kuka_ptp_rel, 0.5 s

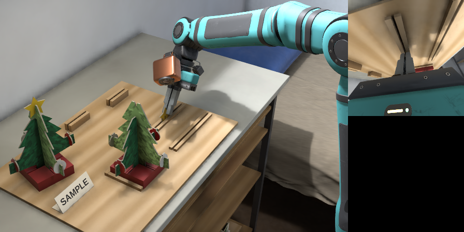R joints 26 10 104 30 80 -120, 674 -170 39, 4 53 -85, -100 8 0, 3. Camera 134 877 842, 36 -73 -57, -89 -45 1

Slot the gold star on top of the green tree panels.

PTP_REL {A1 -1.15, A2 -2.80, A3 -5.09, A4 -1.19, A5 5.75, A6 5.00}
GRIP(0.3)
